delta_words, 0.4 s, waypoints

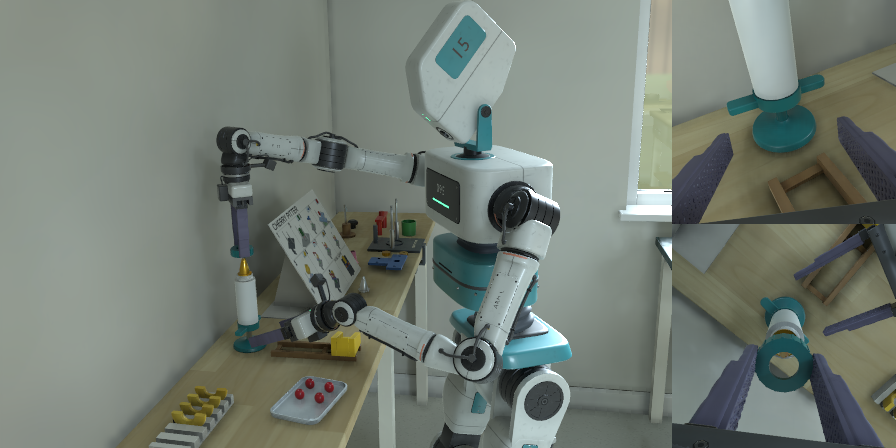R -244 485 1610, 0 100 0, 31 0 -95, 52. L -186 690 1573, -75 42 52, 57 1 82, 103. Base. Camera 739, -1 26 97, 100 4 0

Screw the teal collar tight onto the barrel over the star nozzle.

R right 1 down 11 away 1 tipnear 1 close 16 L left 9 down 5 away 5 B500500500
